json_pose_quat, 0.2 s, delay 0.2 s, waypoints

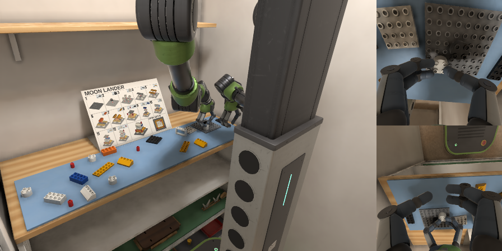R 290 -308 102, 0 0 -100, -3 100 0, 23, tips 0 -20 130, 12 20 130, -12 19 130. L 455 -303 39, 0 0 -100, 2 -100 0, 15, tips 0 16 129, 12 -16 131, -12 -16 131. Base. Camera -393 564 626, 68 -59 -44, -64 -76 3
{"right": {"position": [0.290, -0.308, 0.102], "rotation": [0.000, 0.017, -1.000, -0.001], "gripper": 0.023, "thumb": [0.000, -0.020, 0.130], "index": [0.012, 0.020, 0.130], "middle": [-0.012, 0.019, 0.130]}, "left": {"position": [0.455, -0.303, 0.039], "rotation": [0.001, -1.000, -0.010, 0.001], "gripper": 0.015, "thumb": [0.000, 0.016, 0.129], "index": [0.012, -0.016, 0.131], "middle": [-0.012, -0.016, 0.131]}, "base": [0.000, 0.000, 0.000]}

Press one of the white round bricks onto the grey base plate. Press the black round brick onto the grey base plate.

{"right": {"position": [0.291, -0.308, 0.102], "rotation": [-0.001, 0.023, -1.000, -0.001], "thumb": [0.000, -0.021, 0.129], "index": [0.012, 0.019, 0.130], "middle": [-0.012, 0.020, 0.131]}, "left": {"position": [0.454, -0.302, 0.032], "rotation": [0.000, -1.000, -0.010, 0.000], "gripper": 0.000, "thumb": [0.000, 0.008, 0.125], "index": [0.012, -0.011, 0.128], "middle": [-0.012, -0.011, 0.128]}}
